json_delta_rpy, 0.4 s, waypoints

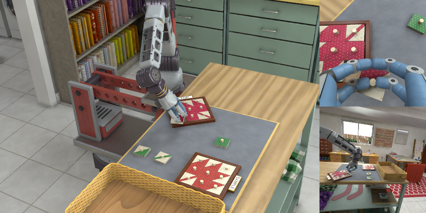R 622 -417 73, 40 34 -85, 63 -78 -1, 0, tips 18 -8 130, 18 5 130, -18 12 131, -18 -12 130. Base. Camera 1344 -1745 1154, -44 70 -56, 87 50 -6

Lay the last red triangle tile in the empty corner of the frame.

{"arm": {"position": {"x": -15.2, "y": 45.0, "z": -7.3}, "rotation": {"roll": 0.4, "pitch": 0.2, "yaw": 17.1}, "thumb": {"thumb_x": 0.0, "thumb_y": 1.3, "thumb_z": -0.7}, "index": {"index_x": 0.0, "index_y": -2.4, "index_z": -1.9}, "middle": {"middle_x": 0.0, "middle_y": -3.2, "middle_z": -1.3}, "ring": {"ring_x": 0.0, "ring_y": 2.8, "ring_z": -1.0}}, "base": {"forward": -0.1, "left": 0.2, "turn_left": 0.0}}
